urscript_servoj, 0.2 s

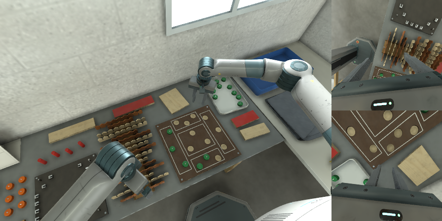R joints 87 20 -94 75 -91 84 -79, 704 -92 61, 0 0 -100, 71 71 0, 42. L joints 113 73 -97 135 105 -96 -3, 405 361 217, 0 0 -100, 90 43 0, 128. Torso joints 724. Base. Camera 245 292 880, 50 -19 -85, -41 -91 -3
servoj([1.5218, 0.3437, -1.6447, 1.3148, -1.5929, 1.4640, -1.3826]) # right
rq_move(170) # right
servoj([1.9708, 1.2749, -1.6958, 2.3537, 1.8308, -1.6701, -0.0451]) # left
rq_move(0) # left
set_torso([0.724])
set_base([0.000, 0.000, 0.0000])

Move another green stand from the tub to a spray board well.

servoj([1.5236, 0.4314, -1.6440, 1.2423, -1.5807, 1.4628, -1.5000]) # right
servoj([1.9723, 1.2753, -1.6949, 2.3530, 1.8324, -1.6713, -0.0457]) # left
set_base([0.000, 0.000, -0.0003])
